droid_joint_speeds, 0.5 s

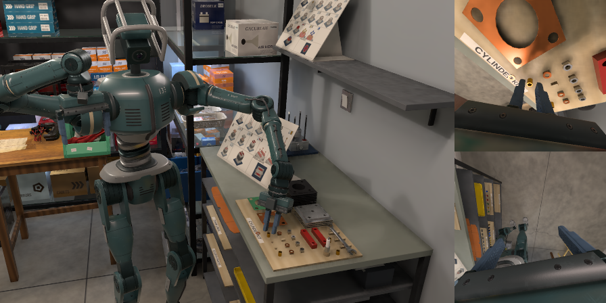R joints 137 62 -103 108 -60 110 -132, 360 -298 418, 0 0 -100, 0 -100 0, 110. L joints 86 34 -117 64 117 -48 131, 587 217 36, 13 -30 -94, 93 38 1, 22. Torso joints 482. Base. Camera 1479 -597 842, -75 53 -40, 57 82 1

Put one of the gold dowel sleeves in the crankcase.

[0.00, 0.00, 0.00, 0.00, 0.00, 0.00, 0.00, 0.00, -0.06, -0.02, 0.02, -0.05, 0.00, 0.02, -0.03, 0.80, 0.000, 0.000, 0.000, 0.000]
